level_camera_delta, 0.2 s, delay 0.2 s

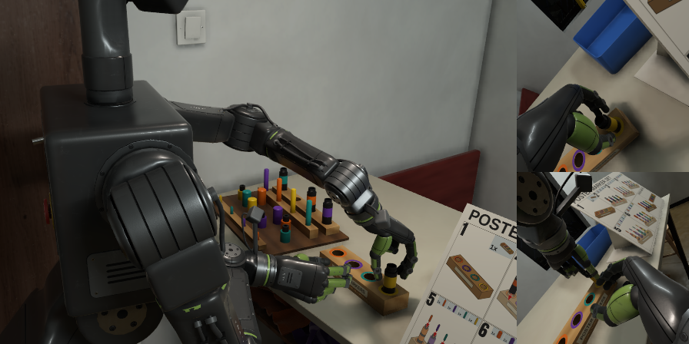R 159 556 938, 67 28 69, 72 -1 -70, 32, tips 15 23 124, 23 70 126, 6 71 125, -10 40 66, -21 39 60. L 270 568 941, 0 100 1, -95 0 -31, 35, tips 15 -22 125, 24 -72 126, 6 -72 125, -10 -42 58, -22 -40 53. Base. Camera 1405, 1 36 93, 100 -2 0

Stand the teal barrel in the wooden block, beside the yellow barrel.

R500500500500500500501t500500500m500500500r500500500l500500500 L500498500500500500502t500501500i500500500m501500500r500501506l500501506 B500500500
